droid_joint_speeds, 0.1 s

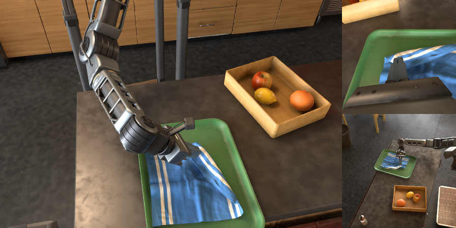R joints 45 45 -60 70 82 -92 96, 877 2 42, -9 70 -71, 99 12 -1, 2. Torso joints 478. Camera 1357 -230 750, -65 22 -72, 31 95 0

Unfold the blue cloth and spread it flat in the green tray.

[0.01, 0.04, -0.15, 0.36, -0.34, 0.00, 0.37, 0.98, 0.000]
